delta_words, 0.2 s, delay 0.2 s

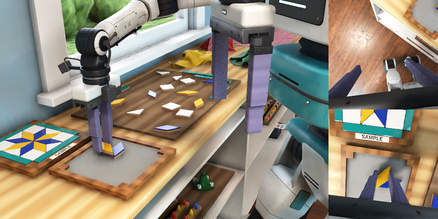R -166 443 840, 0 100 0, 49 0 87, 30. L 109 234 559, 0 100 0, -22 0 97, 128. Base. Camera 485, -1 39 92, 100 2 0

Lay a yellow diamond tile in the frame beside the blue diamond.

R right 1 down 6 tipaway 0 close 6 B500500500
